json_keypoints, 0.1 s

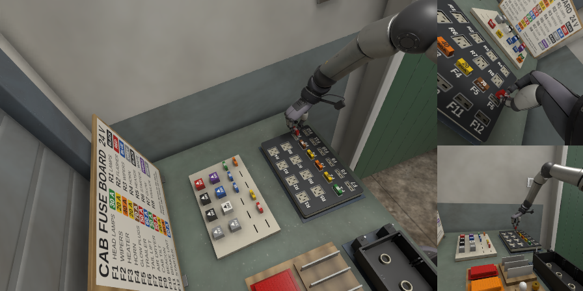R 296 -591 77, 0 0 -100, 100 -1 0, 0, tips 13 31 104, 13 48 106, 5 37 55, -8 36 48. Base. Camera 619 -99 737, -7 -64 -77, -93 32 -19
{"arm": {"points": [295.4, -590.8, 196.6, 285.7, -590.5, 76.5, 305.7, -590.7, 76.6], "thumb": [12.7, 30.6, 104.4], "index": [13.3, 47.9, 105.6], "middle": [5.4, 36.9, 54.8], "ring": [-8.4, 35.6, 48.3]}, "base": [0.0, 0.0, 0.000]}

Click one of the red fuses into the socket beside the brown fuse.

{"arm": {"points": [295.0, -590.8, 190.2, 284.9, -591.1, 70.2, 304.9, -591.4, 70.2], "thumb": [13.5, 37.3, 102.1], "index": [14.4, 40.9, 103.3], "middle": [5.3, 36.8, 54.6], "ring": [-8.3, 35.7, 48.2]}, "base": [0.0, -0.1, 0.000]}
